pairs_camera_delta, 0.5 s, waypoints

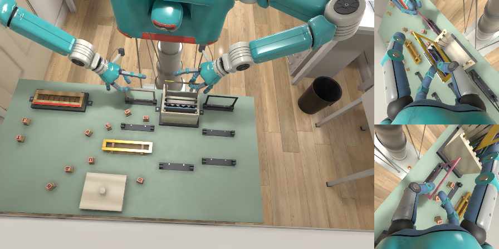R -239 -161 944, 51 35 79, -4 92 -38, 13, tips 0 -13 123, 96 0 109, 0 13 123, -96 0 109. L 16 -152 864, -69 26 67, 6 -91 41, 0, tips 0 4 122, 75 0 121, 0 -5 122, -76 0 121. Base. Camera 957, 8 -38 -92

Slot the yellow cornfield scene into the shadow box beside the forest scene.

R: position x=+0 y=+0 z=+0 grip=+1 thumb thumb_x=+0 thumb_y=+1 thumb_z=+0 index index_x=+0 index_y=+0 index_z=+0 middle middle_x=+0 middle_y=+0 middle_z=-1 ring ring_x=+0 ring_y=+0 ring_z=+0 | L: position x=-4 y=+4 z=+8 rotation rx=-0.3 ry=-0.2 rz=-0.2 thumb thumb_x=+0 thumb_y=-19 thumb_z=-15 index index_x=+0 index_y=+0 index_z=+0 middle middle_x=+0 middle_y=+28 middle_z=-23 ring ring_x=-1 ring_y=+0 ring_z=+0 | base forward=+0 left=+0 turn_left=+0.0
